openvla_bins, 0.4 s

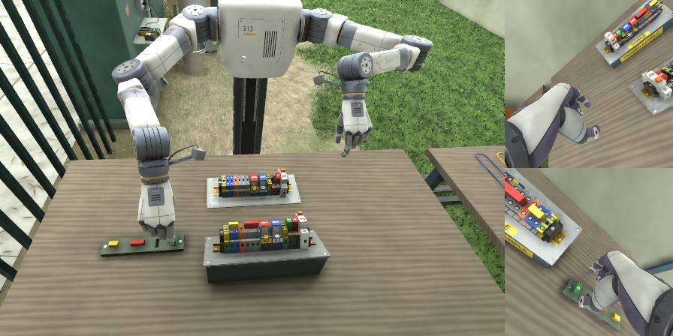R -201 154 686, -5 69 72, 18 72 -67, 29, tips 15 16 124, 15 78 125, 7 44 74, -10 40 66, -21 39 60. L 265 -65 826, -6 69 72, -10 -72 68, 26, tips 15 -18 124, 15 -75 125, 7 -43 74, -10 -40 66, -21 -40 59. Base. Camera 693, 5 -69 -72

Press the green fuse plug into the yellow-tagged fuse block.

126 145 148 127 134 135 51 128 132 128 128 124 128 128 128 128 128 128 128 128 128 128 128 128 128 128 128 128 70 128 128 128 128 128 128 128 128 128 128 128 128 128 128 128 128 128 128
